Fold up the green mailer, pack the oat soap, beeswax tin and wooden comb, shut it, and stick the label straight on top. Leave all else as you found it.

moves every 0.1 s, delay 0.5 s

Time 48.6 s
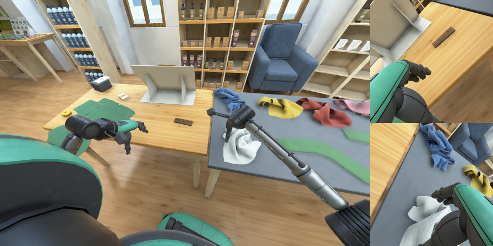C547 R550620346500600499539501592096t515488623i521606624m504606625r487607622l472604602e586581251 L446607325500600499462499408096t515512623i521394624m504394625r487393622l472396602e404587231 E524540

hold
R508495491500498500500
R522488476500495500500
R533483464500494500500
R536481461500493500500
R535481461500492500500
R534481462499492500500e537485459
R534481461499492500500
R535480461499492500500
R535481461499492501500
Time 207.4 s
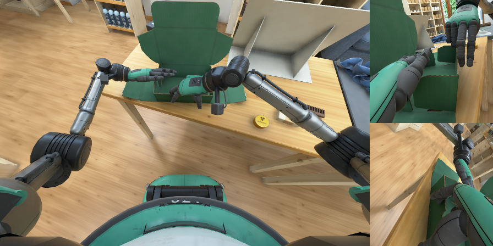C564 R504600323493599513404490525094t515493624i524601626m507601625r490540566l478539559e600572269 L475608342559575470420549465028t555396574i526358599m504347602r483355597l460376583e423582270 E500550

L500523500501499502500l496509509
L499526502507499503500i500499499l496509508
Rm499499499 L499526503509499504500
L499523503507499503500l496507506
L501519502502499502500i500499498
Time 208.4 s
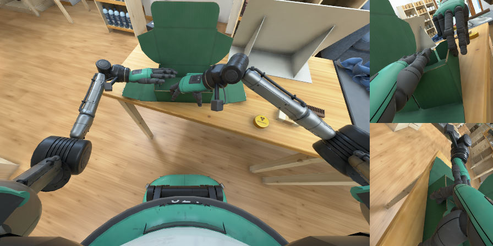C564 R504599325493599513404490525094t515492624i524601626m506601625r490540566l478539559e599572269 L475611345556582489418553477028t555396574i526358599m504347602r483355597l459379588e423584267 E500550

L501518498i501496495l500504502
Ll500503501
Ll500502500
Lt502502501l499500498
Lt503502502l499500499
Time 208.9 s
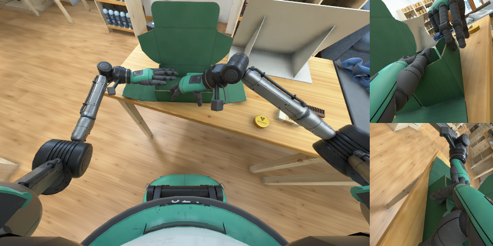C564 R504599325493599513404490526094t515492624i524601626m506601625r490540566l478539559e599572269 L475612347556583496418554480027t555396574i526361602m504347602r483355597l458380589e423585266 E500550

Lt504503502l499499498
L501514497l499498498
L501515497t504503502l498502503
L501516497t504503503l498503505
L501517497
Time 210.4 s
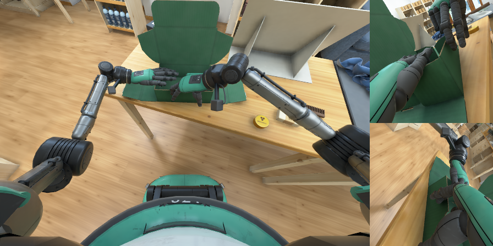C564 R504599325493599513404490526094t515492624i524601626m506602626r490540566l478539559e599572269 L475613347555583493418553479029t558397574i527359601m504347602r483355597l461378585e424584267 E500550

R554492507499498500500 Lt504503501l497504504
R553495513500497501500 Lt507504501l497504504
R551498522501496503500m501500500 Lt508504501
R550501528502496505500 Lt509504501
R546505533503495506500 Lt503501502
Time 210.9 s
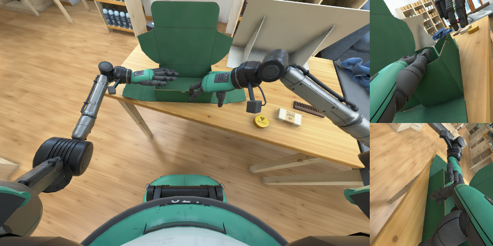C564 R525593320492599513404489524094t515492624i524601626m506602626r490540566l478539559e613564259 L476613347555583494418553479028t554396575i527359601m504347602r483355597l460377585e424584267 E500550

R541508536504495507500
R531513541505495509500t500499500i500501500m500501500
R522519547507496511500
R512520539506497510500 Lt502502502
R504512522 Ll496504504
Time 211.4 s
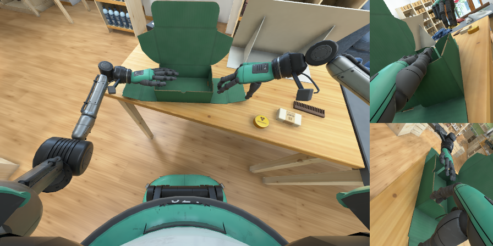C564 R553591330485598516403482517094t515492624i524601626m507602626r490540566l478539559e623554249 L475613347555583493418553479029t559397574i527359601m504347602r483355597l460377585e424584267 E500550

Lt501502502
R499501503501500499500
hold
Lt503502502
Lt502502502
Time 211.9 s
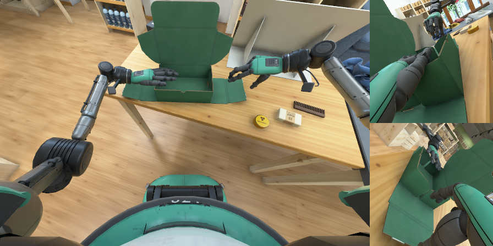C564 R562597347468592523407465509096t515491624i524602626m507602626r490540566l478539559e616563256 L476613347555583494418553479028t557396574i527359601m504347602r483355597l460377585e424584266 E500550

R500504502499500501500t500503500i500499500m500498500 Lt502502502l497505505
R501516502500500506500i500497500m500496500 Lt502502502
R499528503501500511500t500505500i500498500e491514498
R488524503501500510500i500501499m500496500e490514500 Ll498504504
R475508504500500506500t500505500i500501498m500496500e492509503 Lt503503502
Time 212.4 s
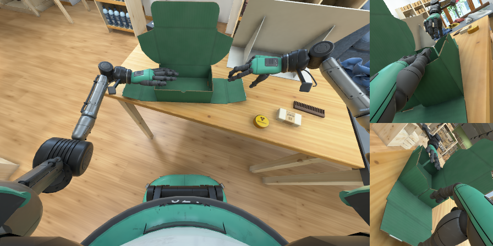C564 R562597348468592524406466508096t515492624i524602626m507602626r490540566l478539559e615564257 L476613347555583494418553479027t555396574i527359601m504347602r483355597l460377585e424584267 E500550

R471488503499500501500i500498498m500496500
R474474503499500497500t500505501i500505499m500499500
R477466503500500495500t501518502i500500501m500494500r500500498l500500499 Lt502502502
R475467503t501524501i500496502m500491500r500500497l501500497 Lt504502502l497504504
R473469503500500500500t501533498i499486503m499486499r500500497
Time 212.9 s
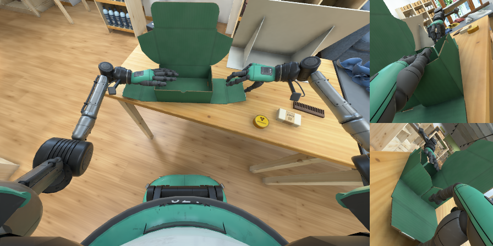C564 R559604348458587525411455508085t515497624i523595627m507598626r490540566l478539559e612568256 L475613347555583494418553479028t555396574i527359601m504347602r483355597l460378586e424584267 E500550

R471472503500500503500t501528497i499489502m499489499r500500497 Lt503502502
R468477503500500508500t502521497r500500497l501500498 Lt502502502
R466483503500500512500t501505499i500499500m500499500r500500497l500500498 Lt503503502
R464491504501500515500t501508496i501494498m500488498r500500497l500500498e487514504 Ll498504504
R464498504502500516500t499492501i502512497m501498500r500500505l500499505 Lt502503503
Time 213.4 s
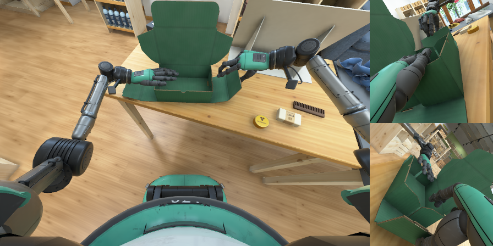C564 R547590348461589524409458508064t515512626i523592628m507589626r490540564l479539557e612566260 L476613347555583494418553479028t556396574i527359600m504347602r483355597l460378585e424584267 E500550

R466505503501500516500i501513496m501498500 Lt502502503
R473507503501500514500i501508497m500502501 Ll498504505
R498505502501500509500t500495501i500494499m500499501 Lt503502502l498503504
R525501502500500503500i500489500m500497501
R542499501t501499500i500487500 Lt502502502
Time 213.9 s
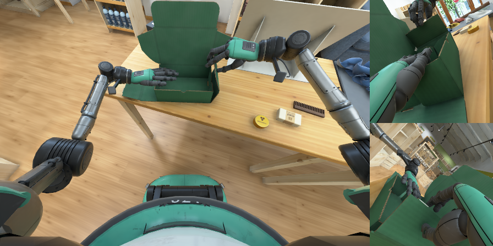C564 R530580349447581525418443507029t516534622i523581628m506575624r490540560l479540554e608568263 L476613347555583494418553479028t555396574i527359600m504347602r483355597l460378586e424584267 E500550

R545499501499500499500t501498500i500489500m500496500 Lt501502502
R545501501t500498500i500488500e516490491
R547504501t501506499i499500500m500497499l500501499e514489492 Lt502502502
R548507501t501509499i499501500m500496499r500501498l500501498e512491492 Lt502502501l498506506
R547509501499500499500t501511498i500501499m500495499r500500497l500500498
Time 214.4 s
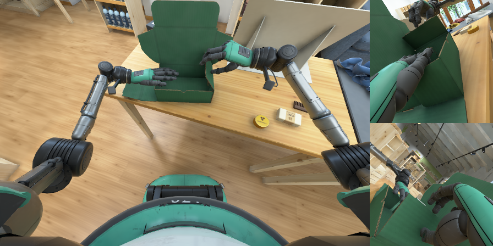C564 R528580349435571526428431506039t515525624i524585626m506575625r490540566l479539560e603575261 L476613347555583494418553479029t557397575i527359600m504347602r483355597l460376584e424584267 E500550

R546513501499500498500t500508498m500495499l500500497 Lt501501501
R543515501t499494501i501498500m500500501r500500502l500500501 Lt501501502
R528512501t499491502i500496501 Lt502501502
Lt503502502
Ri500495500 Ll497503503
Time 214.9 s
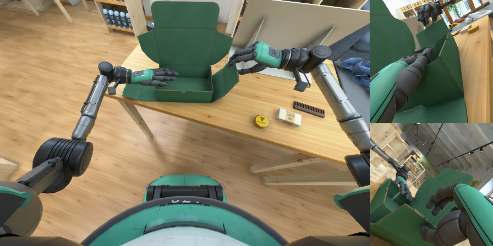C564 R552581348435571526428431506029t516530624i523577626m506570625r490540565l479539559e610571256 L475613347555583494418553479028t555396575i527359600m504347602r483355597l461377585e424584267 E500550

Lt503503502
R499501502500500499500 Lt503503502
R500501502i500499500 Lt502502502
Lt502502502
hold
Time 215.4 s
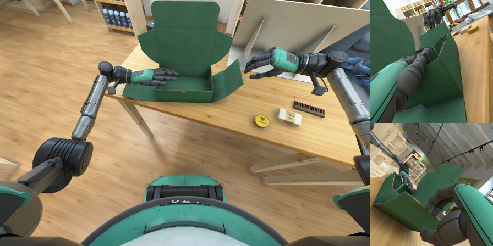C564 R566585347436572526427432506030t515525624i524572626m506568625r490540566l479539559e612569255 L475613347555583494418553479028t556396574i527359600m504347602r483355597l460378586e424584267 E500550

hold
R502521503499500501500
R503537503500500503500m500501500
R494541503 Lt502502502
R481528503500499502500t500499500i500501500e490510503
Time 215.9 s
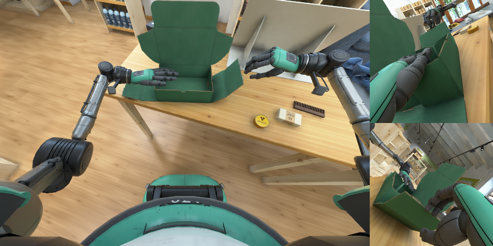C564 R566585347436572527426433506029t515525625i524569625m506568625r490540566l479539559e612569255 L475613347555583494418553479028t556396574i527359600m504347602r483355597l460377585e424584267 E500550

R469516504
R462506504500500501500t500498500i500502500m500502500
R459499504 Ll497504504
R459496503500500502500t500498500i500502500m500502500
R461492503t500497500i500502500m500503500
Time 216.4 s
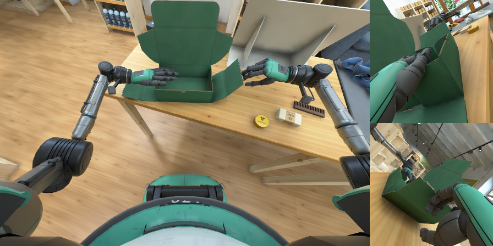C564 R564598347434570526429430506029t515525625i524569625m506569625r490540566l479539559e608574256 L475613347555583494418553479028t555396574i527359600m504347602r483355597l460377585e424584267 E500550

R462491503t500498500m500503500e494503503
R465490504500501499500t500497500i500504500m500504500e497500504
R468492503499501497500m500502500
R472497502499500493500t500498500i501511501m500503500 Ll497504504
R475501501500500489500i501516503
